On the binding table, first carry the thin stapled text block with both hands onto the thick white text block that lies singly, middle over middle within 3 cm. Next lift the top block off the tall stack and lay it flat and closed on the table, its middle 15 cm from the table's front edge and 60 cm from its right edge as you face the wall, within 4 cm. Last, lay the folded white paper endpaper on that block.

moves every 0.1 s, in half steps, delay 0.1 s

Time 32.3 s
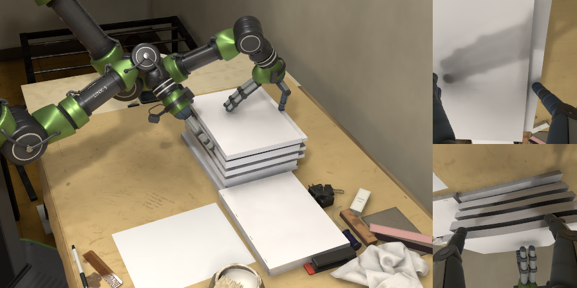C537 R501712546554581522468496595126t500425645i512574647m488603628e399687500 L543711572496600498596505526126t500557645i512397628m488397628e449688569

R516498506 L473506489t500494501
R513498505 L476506490t500490502
R511498505 L479506490t500486502
Lt500483502
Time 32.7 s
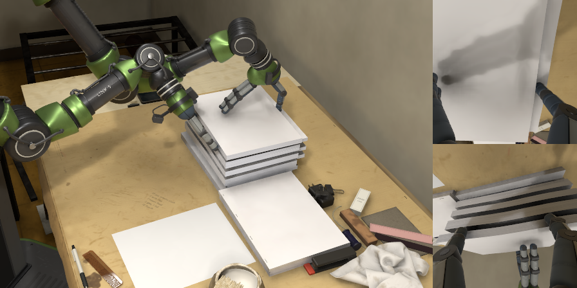C537 R503713547553582522468496595126t500425645i512574646m488603628e400686501 L540712571497600498596503527126t500559645i512397628m488397628e446690569

Ri500499501 L487504495t500478502
Ri500498502 Lt500473501
Lt500469500
Rt500501501i500497502 L487506495t500467499
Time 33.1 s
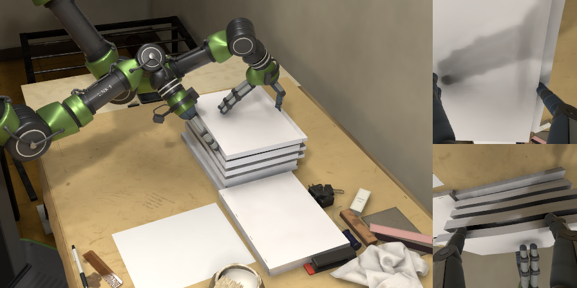C537 R503713547553582522467496594126t500425645i512575647m488603628e401685501 L540712570497600499596503527126t500560645i512397628m488397628e445690569

Lt500465499
R507496503i500497500 Lt500465498
R507492503 L484500494
R508486502 L483494492t500466498
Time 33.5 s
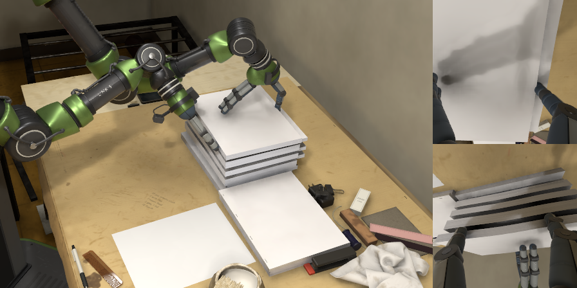C537 R503713547552582523467495594126t500424646i512574647m488603628e400686501 L540711571497600499596503527126t500557645i512397628m488397628e446690569

R509476503 L483484492
R509466503 L484476491
R511462505 L485472493t500469499
R511464505 L484474491
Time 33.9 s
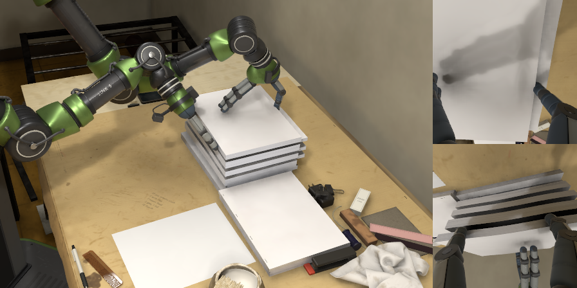C537 R503712547551583522466496594126t500424646i512574646m488603628e401686501 L540710571496600498596504527126t500555645i512397628m488397628e446690569

Lt500470499
Lt500471500
Lt500472500
Lt500472500
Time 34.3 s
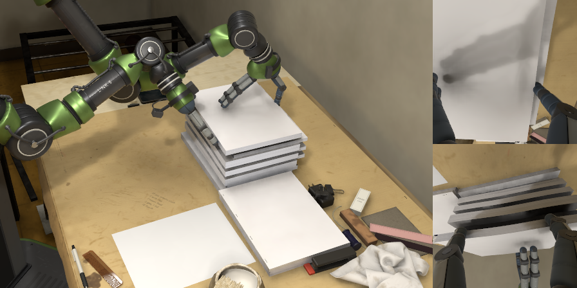C537 R503709547551583522466496594126t500424646i512574646m488603628e401685501 L540707571496600498596504527126t500555646i512397628m488397628e448689569

hold
Lt500471499
R509488503 Lt500471498
R500488500 L476498490
R488488493 L464498483t500472498
R467488487 L441498475
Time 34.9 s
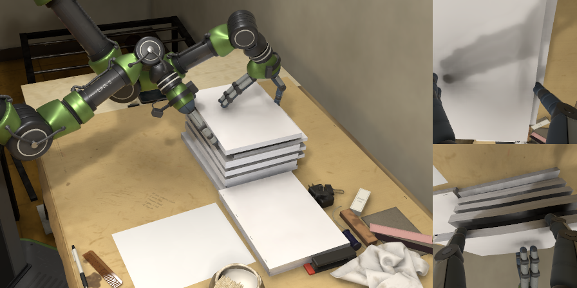C537 R502708547552583522466496594126t500424646i512574646m488603628e401685501 L539707570496600498596504527126t500555646i512397628m488397628e448689569

R444488475 L419498463t500473498
R421488467 L395496453
R403488457 L376496447t500474498
R391488454502504496500 L366496442
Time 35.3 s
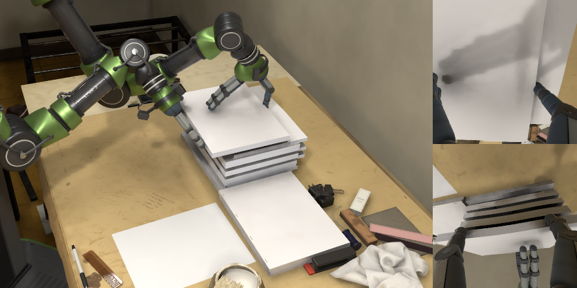C537 R492708543552583522466496594126t500424646i512574646m488603628e395690497 L529706566496600498596504527126t500555645i512397628m488397628e441693568

R385488453 L360496441t500473499
R384488451 L360496441t500472500
R384490451i500500501 L360496441t500472501
R384490451 L358498442
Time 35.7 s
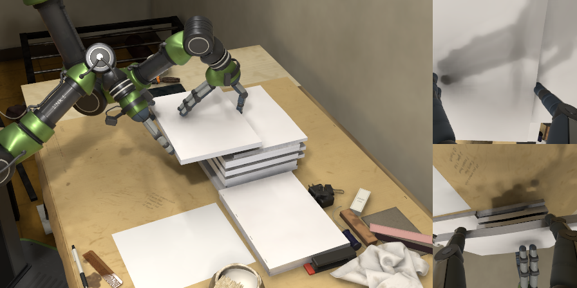C537 R473707534552583522466496594126t500424646i512574646m488603628e381697489 L510706557496600498596504527126t500556645i512397628m488397628e427698566

R384492451 L358498442t500472501
R387500451i500499501 L361506442
R390512452 L365516444t500471500
R396530455 L371534446t500470498
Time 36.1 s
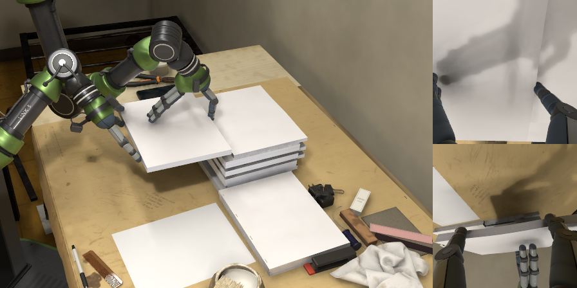C537 R456707527552583522466496594126t500424646i512574647m488603628e368701478 L493706550496600498596504527126t500556646i512397628m488397628e412702566

R402546456 L376550449t500471498
R407562460 L381566450t500473498
R412572461 L384576454498500504500
R414578462502502496500 L386584454t500473498
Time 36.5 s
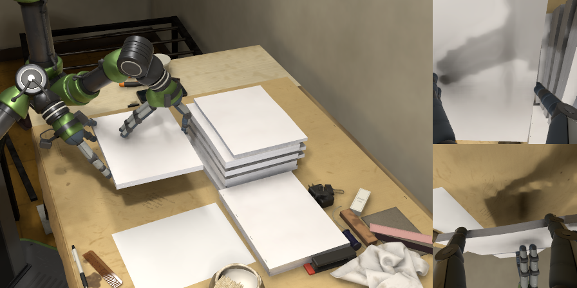C537 R437715519552583522466496594126t500425646i512574647m488603628e354702463 L474714542496600499596504527126t500556645i512397628m488397628e397703572

R416580463 L390586456t500472498
R424580467 L398586461t500470498
R435578472 L409584466t500469499
R453570481 L426576473t500468499
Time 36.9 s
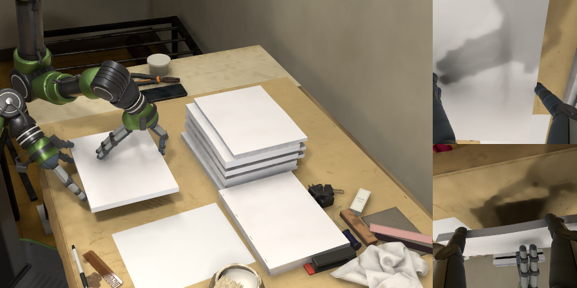C537 R423728512552583522466496594126t500425646i512575647m488603628e344699447 L460727535496600498596505528126t500557645i512397628m488397628e384701582

R470560489 L443566481
R488544496 L462548487t500470500
R499530503 L474534491
L484520494t500471501
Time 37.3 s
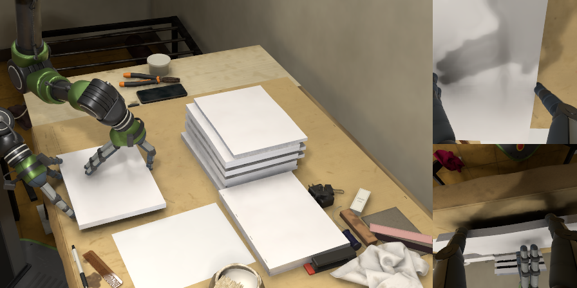C537 R416738509551583522465496594126t500425646i512575647m488603628e341696437 L453737533496600498596505528126t500556645i512397628m488397628e381699590

hold
hold
L488500496t500470499
R513494508
Lt500469498
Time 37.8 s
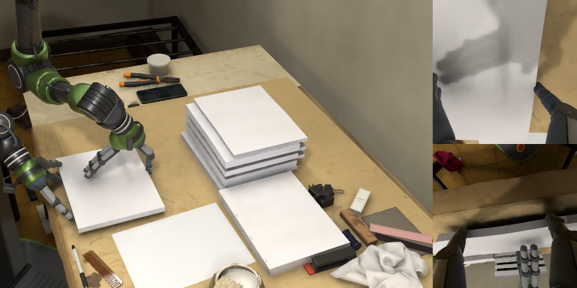C537 R416740509551583522465496594126t500425646i512575647m488603628e341696436 L453739532495600498596505528126t500556646i512397628m488397628e380698590

Lt500470498
R514498510 L489504498t500471498
R516502513 L490510500t500472498
R517506515 L491516501t500473498
R516508513 L490518500
R515506511 L488516501
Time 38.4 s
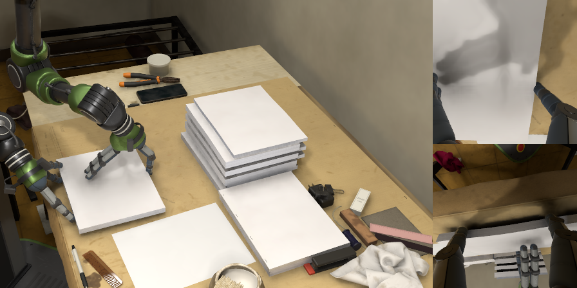C537 R416741509551583522466496594126t500425646i512575647m488603628e341696437 L453741533495600498596505528126t500556645i512397628m488397628e380698591

R512506511 L489512498
Lt500471498
Lt500470499
Lt500470499
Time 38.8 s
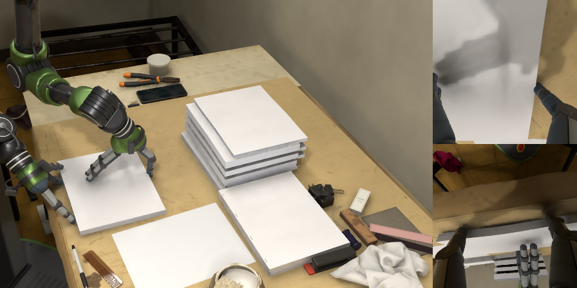C537 R416743509551583522466496594126t500425646i512575647m488603628e342696437 L453743533495600498596505528126t500556645i512397628m488397628e380698591

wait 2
R510494508i500499500 L489500498t500510502i500531519m500531519
R509492506i500501500 L492500498t500525499i500529519m500529519
R501492502i500501500 L498498501t500525497i500525515m500525515
R491488497 L508494504t500515496i500513506m500512506
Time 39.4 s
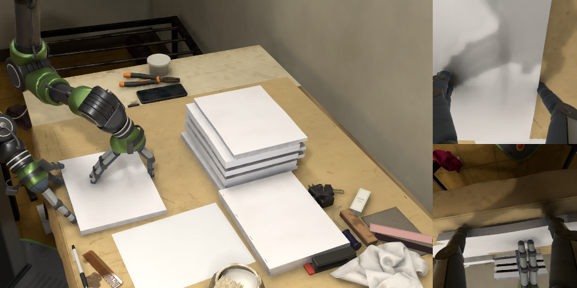C537 R417742510552582523466496594126t500425646i512575647m488603628e342696438 L452742533495600498596505528126t500567647i512415641m488415641e379698591

R489480495 L513484505t500503499i500512505m500511505
R495468496i500499500m500492507 L513470508t500496501i500511504m500511504
R512452492499500503500m500483513 L513452515502496499500t500494502i500509504m500509503
R530442484497498507500i500499500m500478515 L515438529500492500500i500502501m500502501
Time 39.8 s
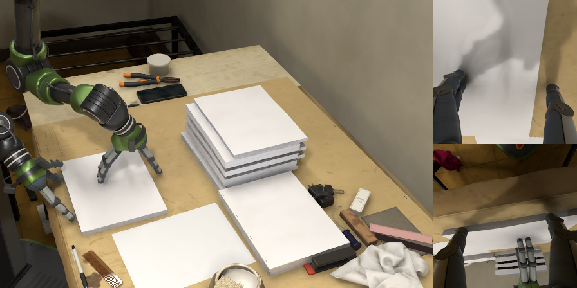C537 R416740510553582522467495594126t500425646i512576647m488602629e342696437 L454740534494600497596507527126t500580644i512427647m488427647e380698590

R561446473493498515500t500500499m500481511 L517440549499484503500i500497499m500497499
R589460461489496520500m500486507 L517450568499478506500
R613474452485496525500m500492504 L519464584500472507500m500497499
R627484445485494527500t500499500 L518474594501468509500i500498499
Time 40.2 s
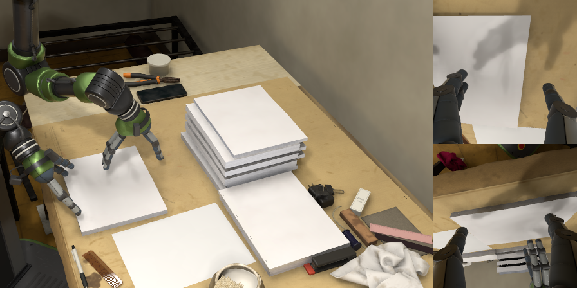C537 R423732506548585521466496594126t500426646i512575647m488579644e339697444 L456732540493600497594508534126t500575645i512428647m488428647e378699587

R634488440486494529500m500497501 L518480597500466510500
R638490437486494529500 L517482600500466510500
R638490437484494530500 L517482600500466510500
R638492437483494528500 L517482600501466509500
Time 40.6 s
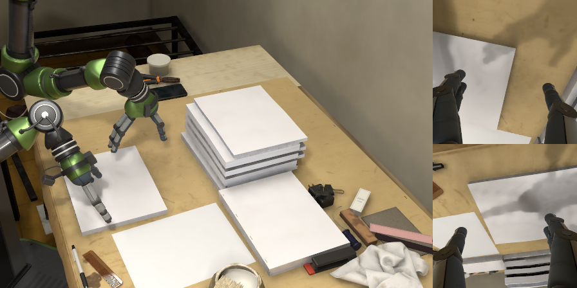C537 R443730498533593516463497593126t500425646i512575647m488574646e348702462 L459728554489599494586513549126t500575645i512426646m488426647e375699581

R637494438483496528500 L518482601501466509500
R635500439485496527500 L519484606501466509500
R634508440487496523500 L521486612501464509500
R631516440489496522500 L523488618501464512500
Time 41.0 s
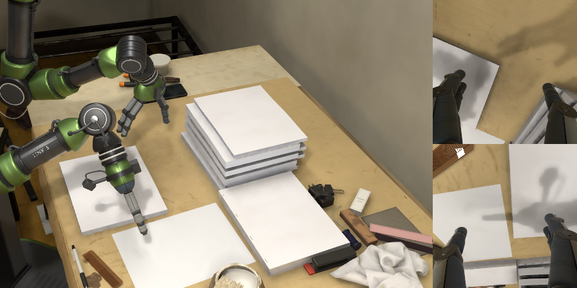C537 R462730489519598509461499592126t500425646i512575647m488574646e370702473 L461726568485599492576517563126t500575645i512426646m488426647e378700573

R625522441491496518500 L523490622502466511500
R616524447491496516500 L523490618502470511500
R593522458492498510500 L518492597503476508500
R566516469495498506500 L511494570503482508500
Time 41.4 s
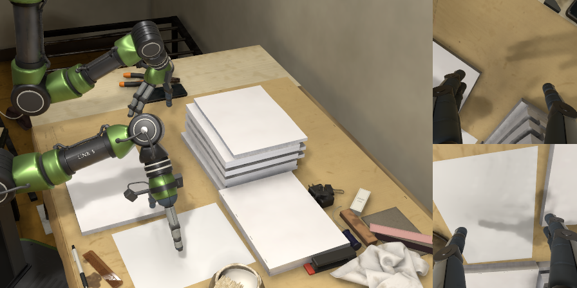C537 R485733479506600503459500591126t500425646i512575647m488574646e392696476 L465724589481597488560521577126t500575645i512426646m488426647e388702568

R536510482 L505496540
hold
hold
hold
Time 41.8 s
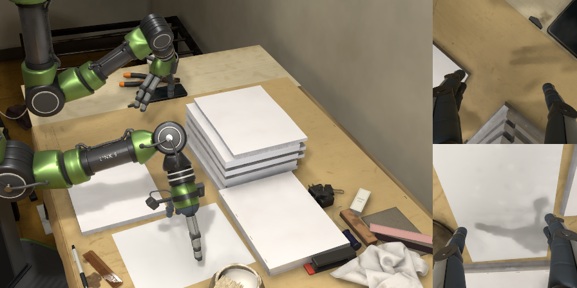C537 R493735475502600501458500591126t500425646i512575647m488574646e400692476 L467723598479597487553523581126t500575645i512426646m488426647e394702569

R499498498
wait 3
L497498499
hold
hold
R493512497499500503500
R489526495501500504500
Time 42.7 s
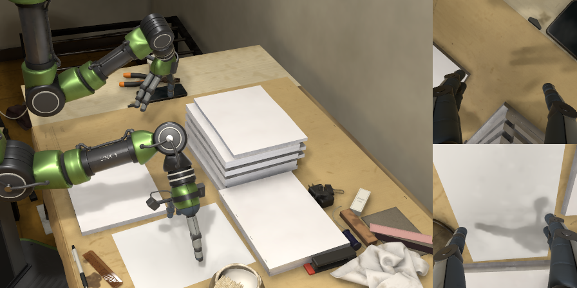C537 R494735475503600501458501591126t500425646i512575647m488574646e400692476 L467723598479597487553522582126t500575645i512426646m488426647e394702569

R487540492501498504500
R485546493501498504500
R488540493
R493528497
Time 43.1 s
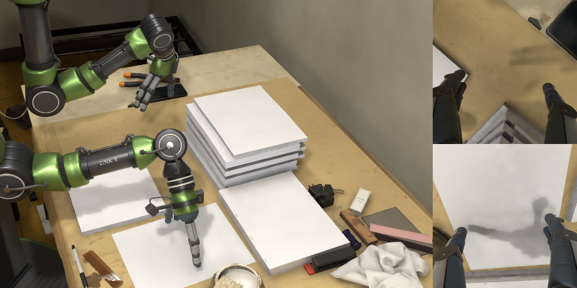C537 R492740474500600501457500590126t500425646i512575647m488574646e399692475 L467723598479597487553522582126t500575645i512426646m488426647e394702569

hold
hold
R497504499i500499500
Ri500499499
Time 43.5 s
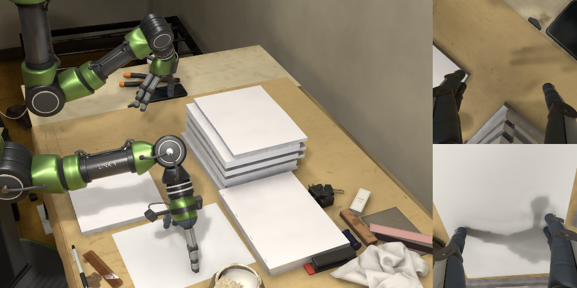C537 R492743474500600500457500590126t500424646i512575647m488574646e399693475 L467723598479597487553522582126t500575645i512426646m488426647e394702569

hold
Rt500501500
Rt500505500i500495500m500495500
Rt500513500i500487500m500487500
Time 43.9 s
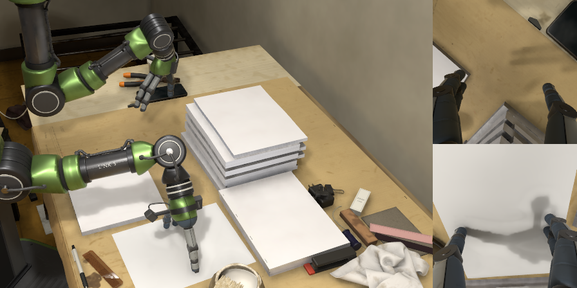C537 R492744474500600500457500590126t500424645i512574646m488574646e399693475 L467723598479597487553522582126t500575645i512426646m488426647e394702569

R497500499498500501500i500486501
R497500499t500514501i500486501m500486501
Rt500513501i500493501m500493501
Rt500506500i500493500m500493500
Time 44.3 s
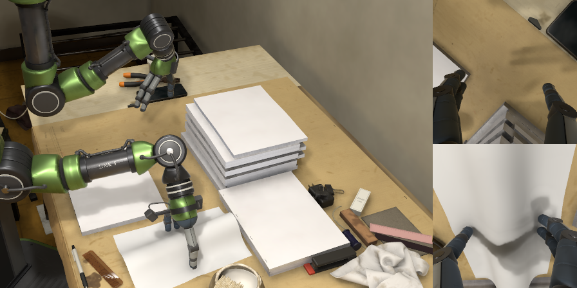C537 R491743474499600500457500590108t500437645i512562646m488562646e399693475 L467723598479597487553522582126t500575645i512426646m488426647e394702569

Rt500505500i500494500m500494500
R497502499499500498500t500503500i500494500m500494500
Rt500504501i500497501m500497501
Rt500508500i500494501m500494501
